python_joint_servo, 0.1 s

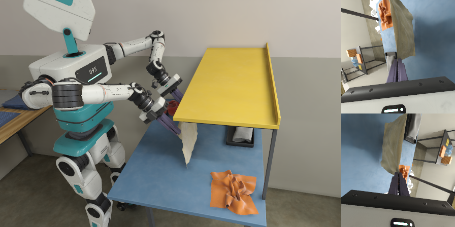R joints 108 21 -116 111 55 -60 7, 542 -23 219, 62 16 -77, 76 8 64, 3. L joints 99 53 -107 127 47 -70 0, 518 195 219, 64 -2 -76, -76 -8 -64, 3. Torso joints 408. Base. Camera 887 -815 841, -36 77 -52, 92 37 -9
right.servo_j([1.879, 0.370, -2.023, 1.943, 0.956, -1.041, 0.128])
right.gripper.move(0.003)
left.servo_j([1.724, 0.919, -1.876, 2.220, 0.822, -1.220, 0.001])
left.gripper.move(0.003)
torso.move(0.408)
base.move(0.000, 0.000, 0.000)

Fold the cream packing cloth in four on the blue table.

right.servo_j([1.861, 0.354, -2.050, 1.934, 0.982, -1.023, 0.129])
right.gripper.move(0.006)
left.servo_j([1.692, 0.917, -1.886, 2.207, 0.848, -1.200, -0.005])
left.gripper.move(0.006)
